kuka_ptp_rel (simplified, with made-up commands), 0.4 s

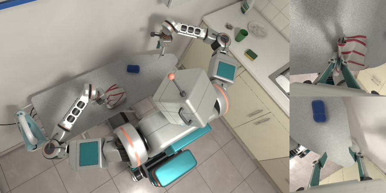R joints 108 43 -100 96 -113 110 -52, 561 -270 1028, 0 0 -100, 93 -38 0, 86. L joints 53 59 -52 127 -127 104 32, 424 230 918, 2 -34 -94, 5 -94 34, 5. Torso joints 288. Camera -42 426 2141, 28 -34 -90, -50 -85 17

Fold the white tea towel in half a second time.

L: PTP_REL {A1 0.74, A2 0.05, A3 -0.56, A4 -0.40, A5 -0.09, A6 1.00, A7 -0.53}
L: GRIP(21.6)
